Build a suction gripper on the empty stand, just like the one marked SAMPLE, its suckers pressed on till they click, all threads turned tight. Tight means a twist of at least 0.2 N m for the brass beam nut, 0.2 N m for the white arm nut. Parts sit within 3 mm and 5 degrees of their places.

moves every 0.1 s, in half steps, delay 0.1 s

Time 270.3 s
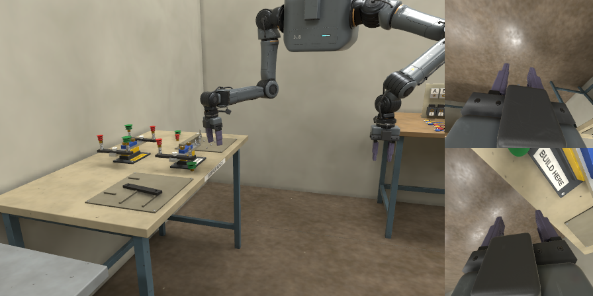C516 R490606645509599505450501586068e560547694 L651603558500600500404500529041e712491567

R526506515501536498500
R526508515501538498500
R524508514501538498500
R524508514499538497500
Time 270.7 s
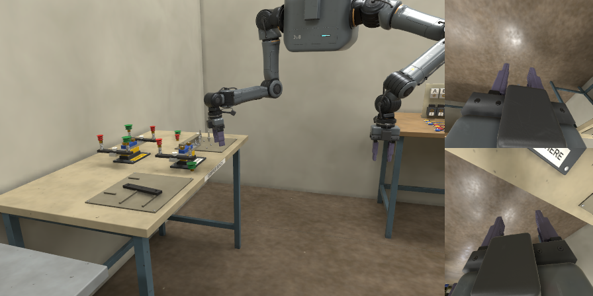C516 R496607649511599503476500597068e566547697 L651603558500600500404500529041e712490567

R521506512499538497500
R515508510502536497500
R507508504501536498500
R499508502499538497500
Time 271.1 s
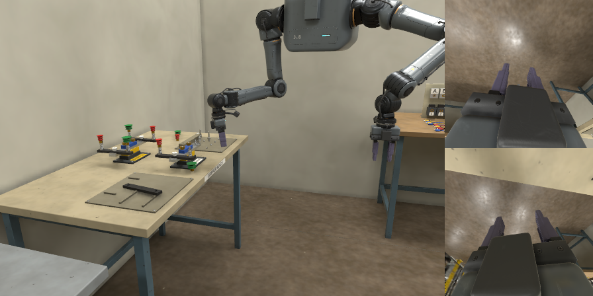C516 R500609651514599499505500600068e570546697 L651603558500600500404500529041e712491567

R492508497499538497500
R486508493499536497500
R481506489499536497500
R477506487499538497500
